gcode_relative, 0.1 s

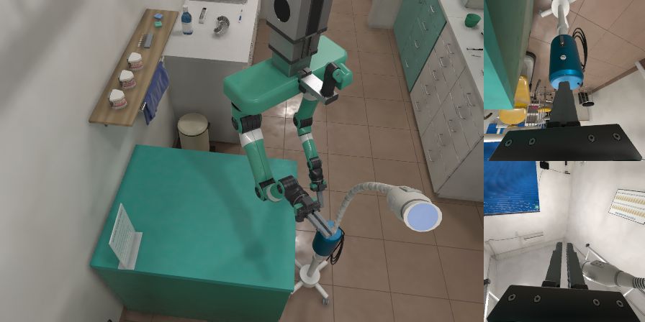R 565 -298 1522, 96 -16 24, 17 99 0, 9. L 264 131 852, 60 -15 -79, 24 97 0, 0. Base. Camera 808 -819 2534, -49 36 -79, 58 82 2

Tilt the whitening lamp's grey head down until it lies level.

T1 G91 G1 X0.0 Y0.0 Z8.8 A0.0 B0.0 C0.0 S9.3
T2 G91 G1 X-0.3 Y0.1 Z9.5 A0.0 B0.0 C0.0 S0.1
